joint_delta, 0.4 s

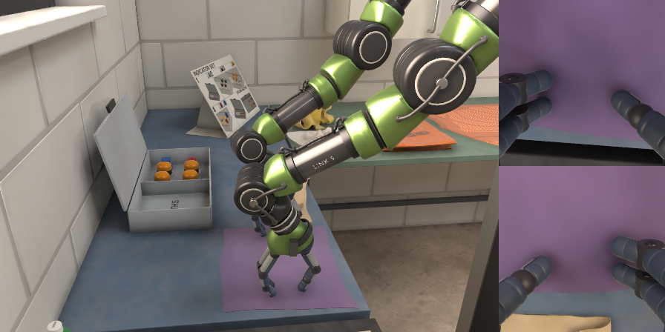R joints -13 30 29 9 -96 12, 499 -104 20, 2 0 -100, 100 -1 2, 45, tips 0 -32 145, 12 30 146, -12 30 147. L joints -12 31 28 8 -96 11, 504 113 20, 3 0 -100, -100 0 -3, 45, tips 0 32 145, 12 -31 147, -12 -31 147. Torso joints 818. Base. Camera 630 790 594, -7 -91 -41, -100 8 -1

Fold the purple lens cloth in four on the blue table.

R500513470500517497499t500500500i500500500m500500500 L500519456500524497501t500500500i500500499m500499499 B500500500
